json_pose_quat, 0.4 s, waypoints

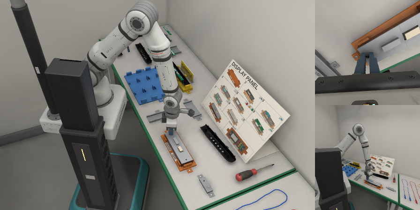R -20 -378 48, 0 0 -100, -100 -9 0, 8. Base. Camera -924 -444 1127, 70 10 -70, 15 -99 0
{"arm": {"position": [-0.020, -0.378, 0.048], "rotation": [0.000, -0.737, 0.676, 0.000], "gripper": 0.008}, "base": [0.000, 0.000, 0.000]}

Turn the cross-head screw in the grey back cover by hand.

{"arm": {"rotation": [0.000, -0.752, 0.659, 0.000], "gripper": 0.023}, "base": [0.000, 0.000, -0.001]}
